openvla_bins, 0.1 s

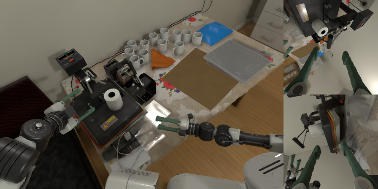R 102 162 948, -92 -11 37, 21 67 71, 70. L -240 30 686, 21 -35 91, -56 -81 -18, 80. Camera 1779, -11 -59 -80

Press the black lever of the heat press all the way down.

done
